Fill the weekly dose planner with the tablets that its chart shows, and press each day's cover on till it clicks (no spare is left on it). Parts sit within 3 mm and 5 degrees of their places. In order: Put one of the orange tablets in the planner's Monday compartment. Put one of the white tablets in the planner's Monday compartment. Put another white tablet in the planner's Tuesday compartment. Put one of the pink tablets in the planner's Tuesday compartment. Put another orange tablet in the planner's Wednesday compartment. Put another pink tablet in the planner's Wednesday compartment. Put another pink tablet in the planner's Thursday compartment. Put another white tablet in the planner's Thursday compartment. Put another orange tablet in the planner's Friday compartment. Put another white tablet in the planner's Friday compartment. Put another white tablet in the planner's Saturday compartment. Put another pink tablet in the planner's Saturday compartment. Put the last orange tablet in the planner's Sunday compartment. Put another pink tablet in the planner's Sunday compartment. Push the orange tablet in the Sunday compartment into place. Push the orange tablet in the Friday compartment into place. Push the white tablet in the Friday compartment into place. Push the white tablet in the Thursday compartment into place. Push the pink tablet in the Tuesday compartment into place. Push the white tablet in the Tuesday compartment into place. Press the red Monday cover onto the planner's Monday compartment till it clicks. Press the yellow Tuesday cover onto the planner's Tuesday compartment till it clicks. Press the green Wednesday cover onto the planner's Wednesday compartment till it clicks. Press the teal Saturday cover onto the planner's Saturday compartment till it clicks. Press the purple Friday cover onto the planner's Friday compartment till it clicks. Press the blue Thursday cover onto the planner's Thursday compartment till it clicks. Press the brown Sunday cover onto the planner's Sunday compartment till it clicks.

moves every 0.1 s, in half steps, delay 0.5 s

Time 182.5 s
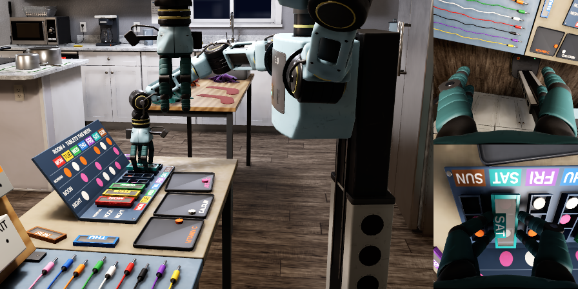C515 R436631670500600499486499401035t519475630i519526631m481525631r481474631e504542684 L480542492500600500496500600112t519566631i519434631m481434631r481566631e549495458

R502524500
R502530500
hold
R502524502
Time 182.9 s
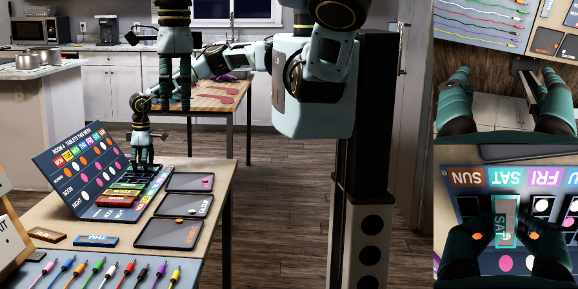C515 R436633670500600499487499401035t519475630i519525631m481525631r481474631e503543683 L480542492500600500496500600112t519566631i519434631m481434631r481566631e549495458

R500510502
R500494502
R500492502
hold
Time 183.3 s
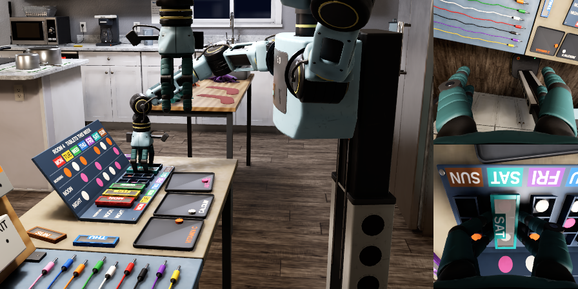C515 R436634670499600500486499401034t519474630i519525630m481525630r481474631e503544683 L481542491500600500497500600112t519566631i519434631m481434631r481566631e548495458

hold
hold
hold
Rt500515496i500477492m500477492r500524492
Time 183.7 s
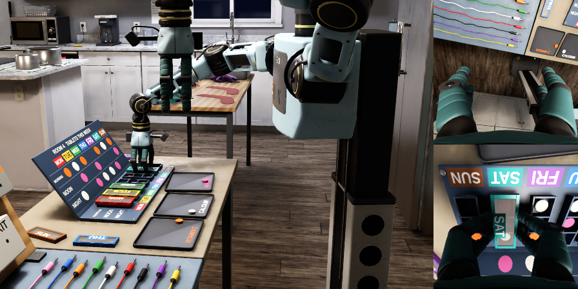C515 R436634670500600500487500401035t519474630i519525630m481525630r481474631e503544683 L480542491500600500496500600112t519566631i519434631m481434631r481566631e548495458

Rt500505499i500492498m500492498r500508498
Rt500499500i500501500m500501500r500499500
Rt500498500i500502500m500502500r500498500
R502494500
R502484500
R506472499
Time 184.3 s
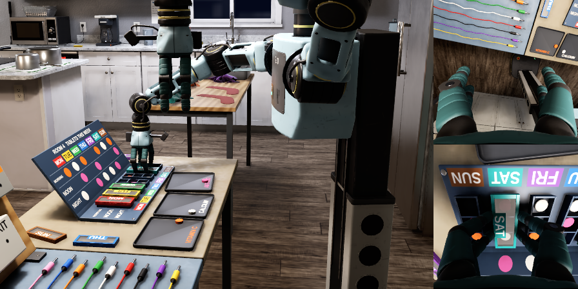C515 R436633670500600499487499401035t519474630i519525630m481525630r481474631e503543683 L480542492500600500496500600112t519566631i519434631m481434631r481566631e549495458

R522464497
R542462495i500501500m500501500
R554462493t500499500r500499500
R556464492m500502500
R540474494t500499500
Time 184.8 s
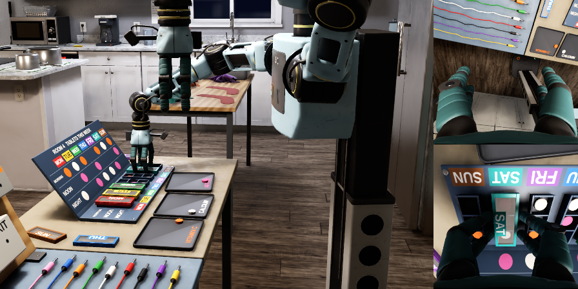C515 R436632670500600499486499401040t519472630i519528631m481528631r481472631e503543684 L480542492500600500496500600112t519566631i519434631m481434631r481566631e549495458

Rt500499500
Rt500499501
R502500500
Ri500501500
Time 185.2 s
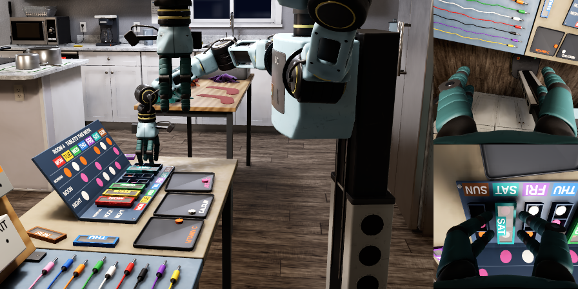C515 R442625669499600500487499401041t519471630i519528631m481528631r481471631e509540688 L480542492500600500496500600112t519566631i519434631m481434631r481566631e549495458

hold
B497495506
B492487516
B487477529
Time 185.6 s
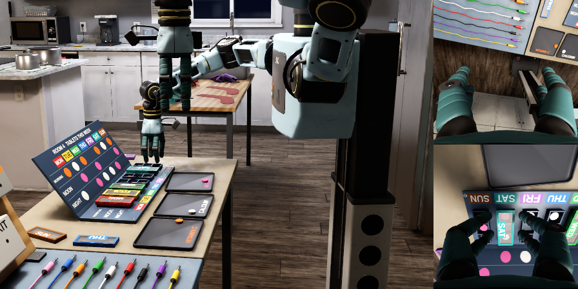C515 R446623668500600499487499401042t519470631i519529631m481529631r481471631e514539691 L480542492500600500496500600112t519566631i519434631m481434631r481566631e549495458

B482468541
B477459551
B473452560
B471446567
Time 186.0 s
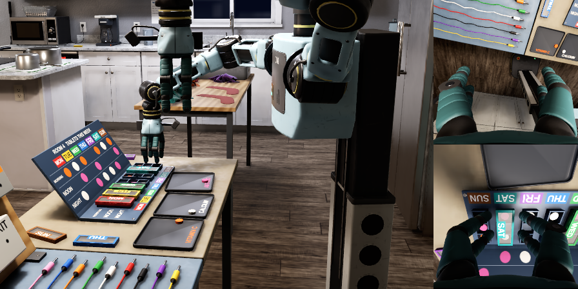C515 R445623668500600500488500401043t519470631i519529631m481529631r481471631e513539691 L481542491500600500495500600112t519566631i519434631m481434631r481566631e549495458

B469442573
B468439577
B468438578
B468438577
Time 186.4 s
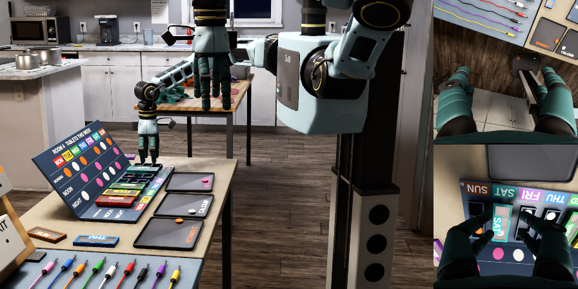C515 R442623667500600499498499400043t519470631i519529631m481529631r481471631e507539697 L496542495500600500485500599112t519566631i519434631m481434631r481566631e568495470

B469440574
B470444570
B473450563
B476457555
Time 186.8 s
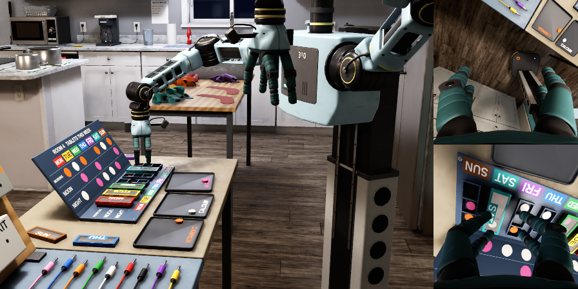C515 R436623663500600499521499402043t519470631i519529631m481529631r481471631e494539707 L529542509500600500463500593112t519566631i519434631m481434631r481566631e600495497

B480465545
B485473534
B490483522
B495492510
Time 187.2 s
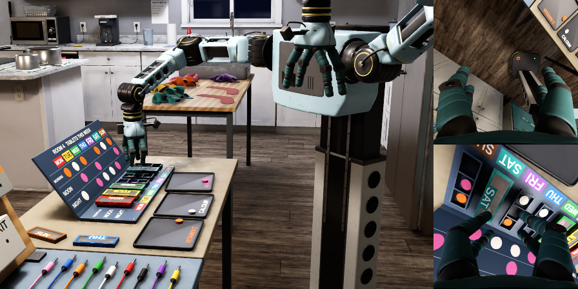C515 R430623660500600499541499409043t519470631i519529631m481529631r481471631e478539713 L553542528500600500444500583112t519566631i519434631m481434631r481566631e626495531

hold
hold
hold
hold
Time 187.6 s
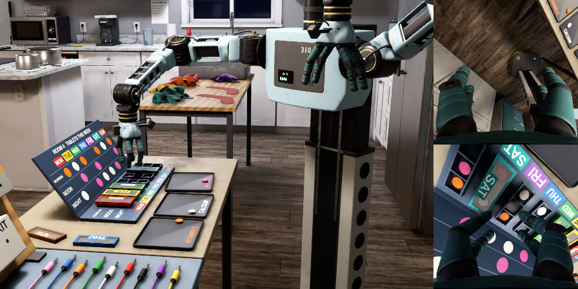C515 R428623657500600499552499415043t519470631i519529631m481529631r481471631e467539716 L566542541500600500434500575112t519566631i519434631m481434631r481566631e639495556

hold
R520496516500504500500t500498500i500503501m500503501r500497501
R536494533500510500500
R543490568500516500500i500502500m500502500r500498500
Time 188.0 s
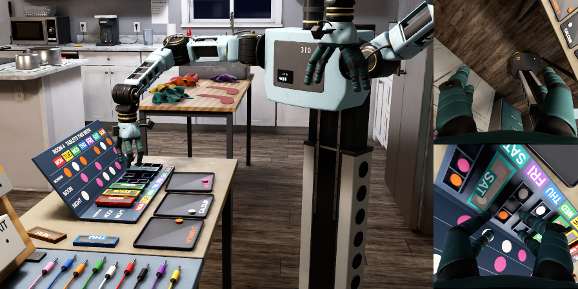C515 R428623656500600499553499415043t519470631i519529631m481529631r481471631e466539716 L567542541500600500434500575112t519566631i519434631m481434631r481566631e641495559

R538490600500520500500
R519492625500524500500
R500496633502526500500
R482500635502526500500
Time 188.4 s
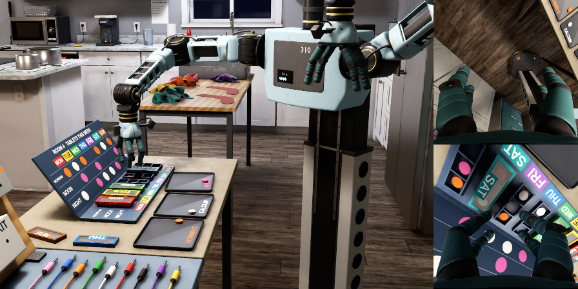C515 R428623657500600499552499415044t519470631i519530631m481530631r481470631e466539717 L567542542500600500434500575112t519566631i519434631m481434631r481566631e641495559

R469502631502524500500
R460506627502524500500
R451510625500526500500
R442516621500526500500
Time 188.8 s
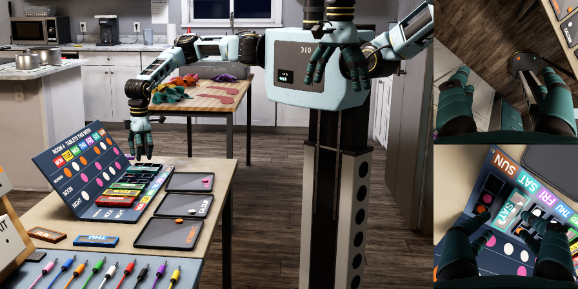C515 R435621674499600499541499409047t519468631i519532631m481532631r481468631e474539732 L567542542500600500434500575112t519566631i519434631m481434631r481566631e641495559

R433520617500526500500
R425526606502524502500
R420532595502524502500
R426532573502520502500
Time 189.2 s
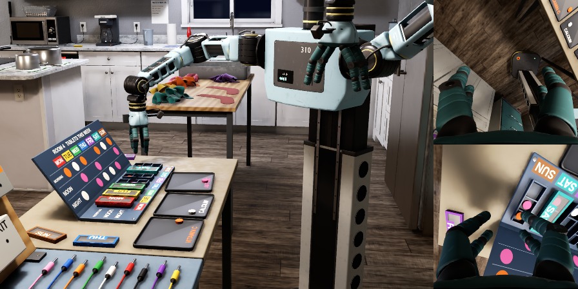C515 R429622697500600500527500404047t519468631i519532631m481532631r481468631e484540742 L567542542500600500434500575112t519566631i519434631m481434631r481566631e641495559

R439528550502516502500
R461516527
hold
hold
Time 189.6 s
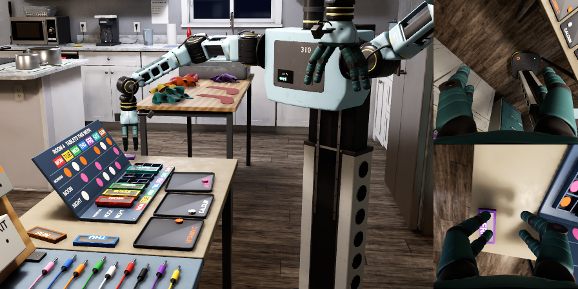C515 R417626717501600499511499401047t519468631i519532631m481532631r481468631e484540742 L567542542500600500434500575112t519566631i519434631m481434631r481566631e641495559

hold
R502498498500502502500
hold
hold
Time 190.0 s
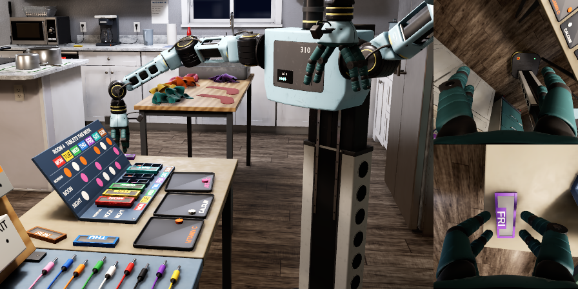C515 R407631726501600499503499400047t519468631i519532631m481532631r481468631e476541734 L566542542500600500434500575112t519566631i519434631m481434631r481566631e641495559

hold
hold
hold
R504498499
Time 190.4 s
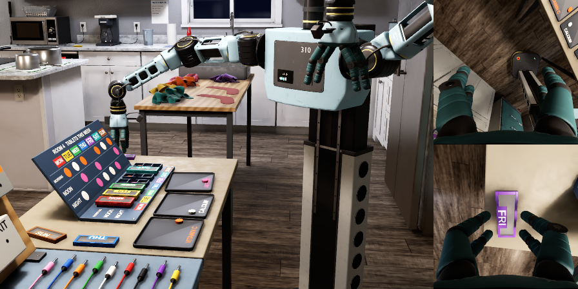C515 R407631726500600500502500400047t519468631i519532631m481532631r481468631e475542733 L567542542500600500434500575112t519566631i519434631m481434631r481566631e641495559

hold
R503498497
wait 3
R502516502500498500500
R502534502
R502542502
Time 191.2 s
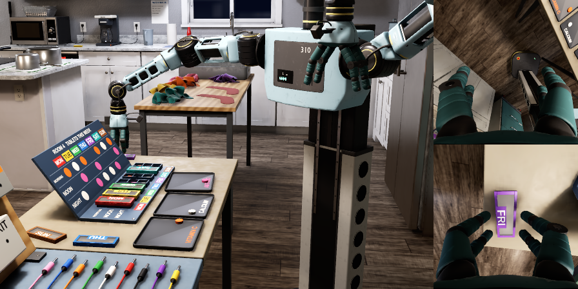C515 R407631726500600500502500400047t519468631i519532631m481532631r481468631e475542734 L566542542500600500434500575112t519566631i519434631m481434631r481566631e641495559

R502538500
R504522501
hold
hold
Rt500506500i500494500m500494500r500506500
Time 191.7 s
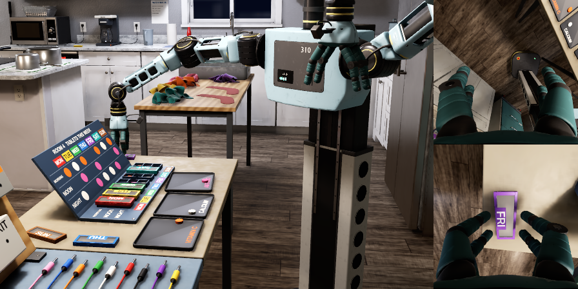C515 R407633726500600500502500400047t519468631i519532631m481532631r481468631e475542732 L567542542500600500434500575112t519566631i519434631m481434631r481566631e641495559

Rt500502500i500497500m500497500r500503500
Rt500507499i500489498m500489498r500511498
Rt500513497i500482495m500481495r500518495
R502498500t500514496i500480494m500480494r500520494
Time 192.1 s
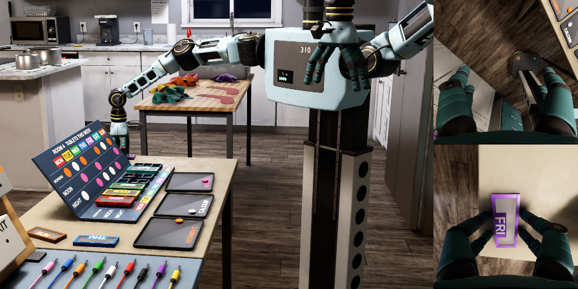C515 R407638726500600500502500400047t519468631i519532631m481532631r481469631e473544730 L566542542500600500434500575112t519566631i519434631m481434631r481566631e641495559

R502486500500500500500t500512497i500482495
R504474499m500482495
R517462492
R537458484
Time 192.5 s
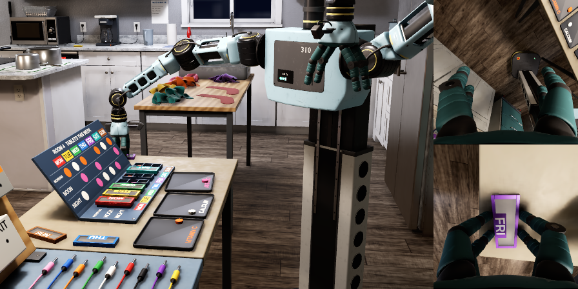C515 R407638726500600500502500400040t519471631i519527631m481528631r481473631e473544730 L567542542500600500434500575112t519566631i519434631m481434631r481566631e641495559

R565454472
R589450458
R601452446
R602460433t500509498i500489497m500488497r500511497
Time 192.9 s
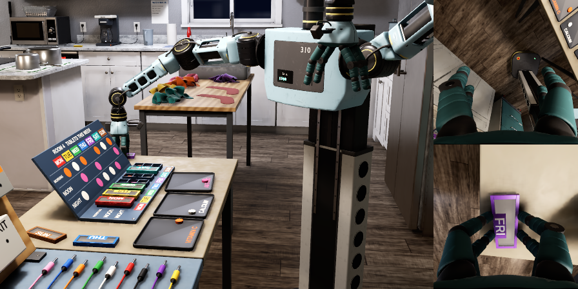C515 R407637726500600500502500400036t519474630i519526630m481526630r481474630e474543731 L566542542500600500434500575112t519566631i519434631m481434631r481566631e641495559

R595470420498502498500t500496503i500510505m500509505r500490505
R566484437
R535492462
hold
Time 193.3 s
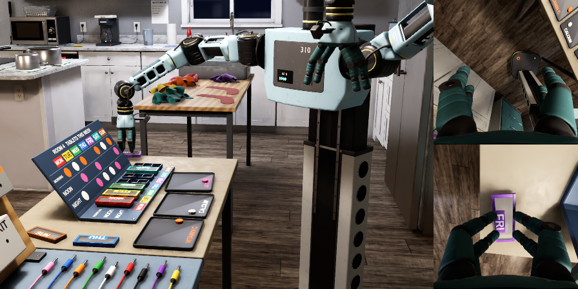C515 R416629722500600500502500400017t519482628i519515628m481515628r481486627e482540741 L566542542500600500434500575112t519566631i519434631m481434631r481566631e641495559

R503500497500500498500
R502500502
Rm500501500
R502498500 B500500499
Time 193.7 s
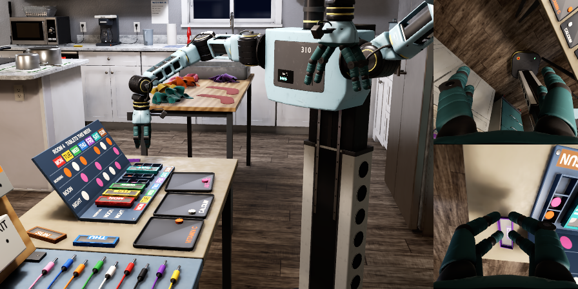C515 R431624711499600500502500400012t519484629i519512628m481512628r481488628e491538748 L567542542500600500434500575112t519566631i519434631m481434631r481566631e641495559

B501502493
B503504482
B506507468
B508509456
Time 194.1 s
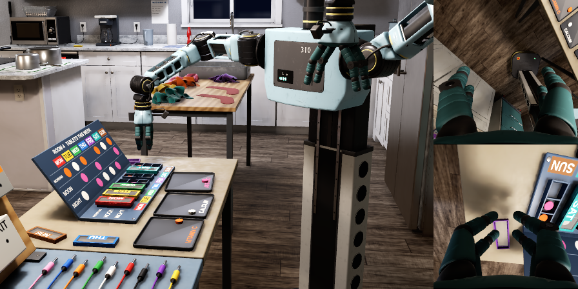C515 R433624708500600500501500400024t519480631i519520631m481519631r481481631e491538748 L566542542500600500434500575112t519566631i519434631m481434631r481566631e641495559

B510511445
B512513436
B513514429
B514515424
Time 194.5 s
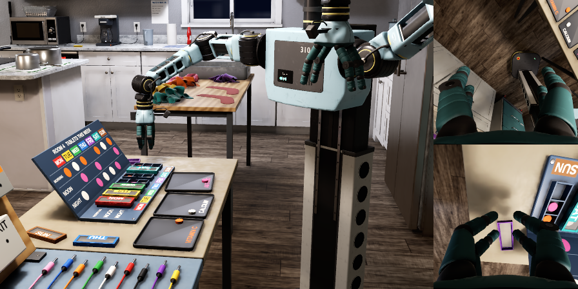C515 R435623712500600500498500400024t519480631i519520631m481520631r481480631e493538749 L563542541500600500436500577112t519566631i519434631m481434631r481566631e638495557

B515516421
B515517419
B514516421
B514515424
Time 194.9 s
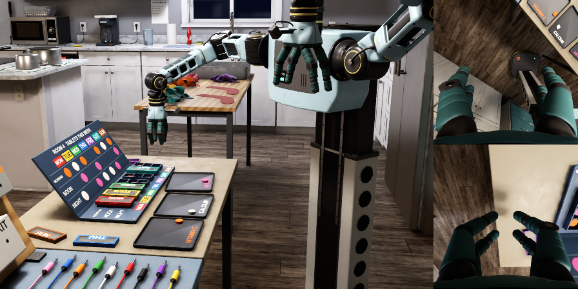C515 R445623728500600500482500402024t519480631i519520631m481520631r481480631e507538756 L543542539500600500450500586112t519566631i519434631m481434631r481566631e622495544

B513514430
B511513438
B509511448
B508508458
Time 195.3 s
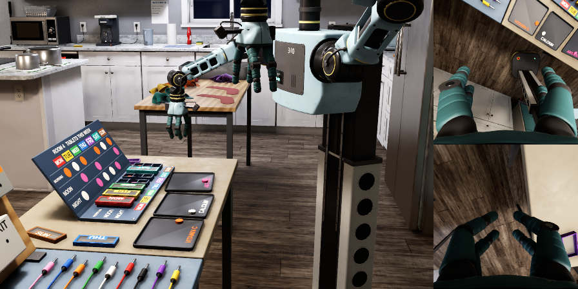C515 R464623749500600500460500408024t519480631i519520631m481520631r481480631e530538761 L516542542500600500471500596112t519566631i519434631m481434631r481566631e595495529

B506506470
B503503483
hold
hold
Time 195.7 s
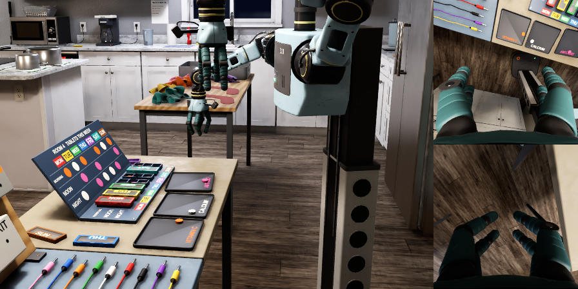C515 R481624761500600500444500417024t519480631i519520631m481520631r481480631e552538762 L497542548500600500488500599112t519566631i519434631m481434631r481566631e568495521

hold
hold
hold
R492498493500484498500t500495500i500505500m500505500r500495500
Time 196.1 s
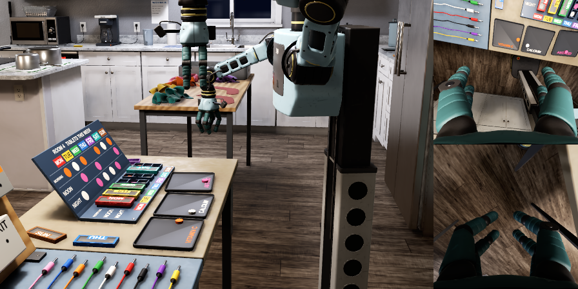C515 R491624766500600500437500422024t519480631i519520631m481520631r481480631e561538760 L486542553500600500497500600112t519566631i519434631m481434631r481566631e555495519

R485496487497466495500t500488500i500512500m500512500r500487500
R473494477496442491500
R463494469495426487500t500493500r500492500
R454494465495414485500
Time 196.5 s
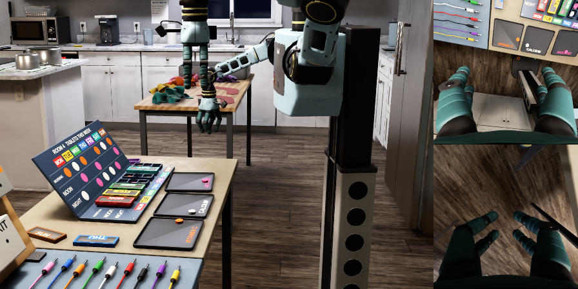C515 R491623767500600500437500422024t519480631i519520631m481520631r481480631e561538761 L487542554500600500497500600112t519566631i519434631m481434631r481566631e555495519

R449494464496410482500
R447494462498408482500
R446494460501408484500
R444496461505408485500
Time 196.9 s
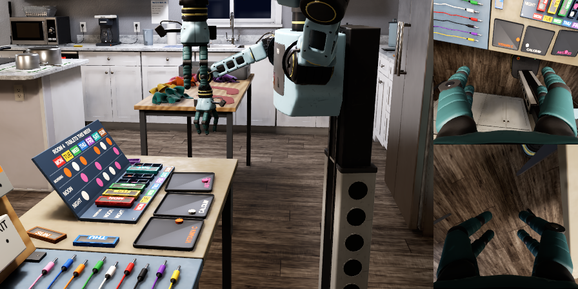C515 R488623764504600499456500410044t519469631i519530631m481530631r481470631e558538761 L487542554500600500497500600112t519566631i519434631m481434631r481566631e555495519

R444496461507410486500
R442496459509410486500e422504472
R442496457512410487500e426502469
R439496456512408489500e427496467
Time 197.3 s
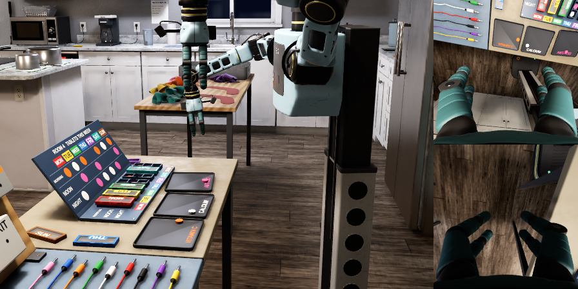C515 R479622758515599501509500400048t519468631i519532631m481532631r481468631e544540760 L487542554500600500497500600112t519566631i519434631m481434631r481566631e555495519

R439498454514408491500e438500466
R438498452515410493500
R440498450515410495500
R442500449516410497500
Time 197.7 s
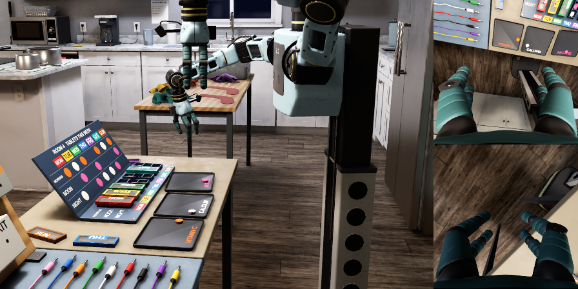C515 R469622752520597515560500420048t519468631i519532631m481532631r481468631e531542756 L487542554500600500497500600112t519566631i519434631m481434631r481566631e555495519

R442500449516408499500
R444500447517408502500
R443500445517410504500
R445502444516410507500
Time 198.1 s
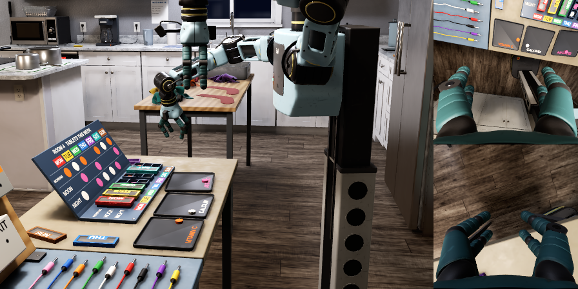C515 R458622744513594532593500464048t519468631i519532631m481532631r481468631e519541750 L487542553500600500497500600112t519566631i519434631m481434631r481566631e555495519

R445504446516410509500e488494490
R447506446513408512500
R449508445511408512500
R451508445509408514500
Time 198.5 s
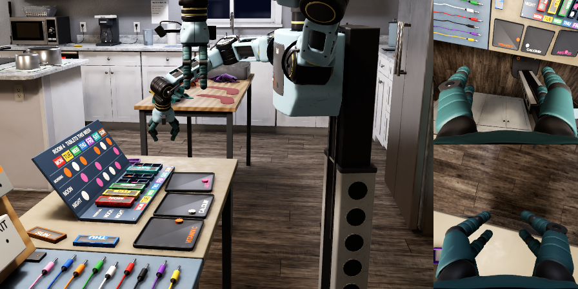C515 R446622736492590543598500518048t519468631i519532631m481532631r481468631e513542746 L487542553500600500497500600112t519566631i519434631m481434631r481566631e555495519

R452510447508408517500
R454514447506408517500
R456518450504412518500
R465520461501424514500e502504502
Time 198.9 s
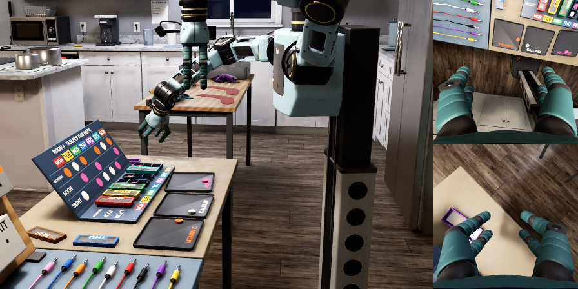C515 R436623726464585540574500567048t519468631i519532631m481532631r481468631e511541744 L487542553500600500497500600112t519566631i519434631m481434631r481566631e555495519

R476518473499442513500e498500498
R486516485498464509500e497502497
R496514493e497508497
R502510500
